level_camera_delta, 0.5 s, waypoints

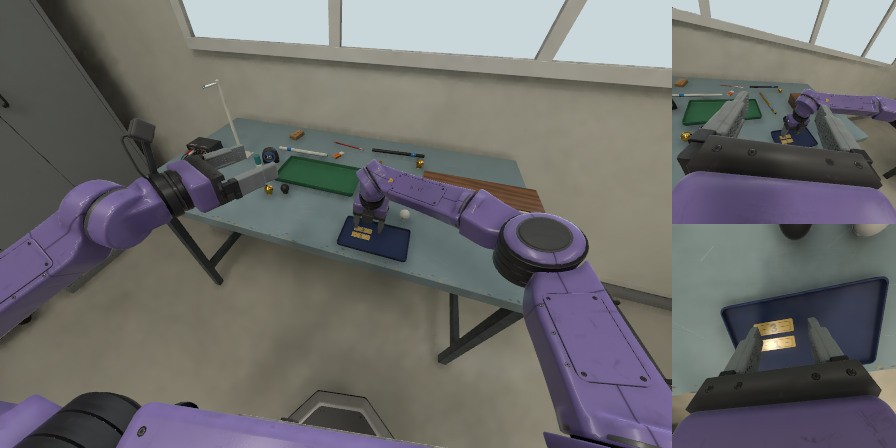R 106 537 491, 6 99 15, 95 0 -32, 64. L -151 224 362, 68 7 73, 73 -5 -68, 94. Base. Camera 572, 0 73 68, 100 0 0

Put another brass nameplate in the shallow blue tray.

R712447519546500485500 L501500500500500500500 B500500500
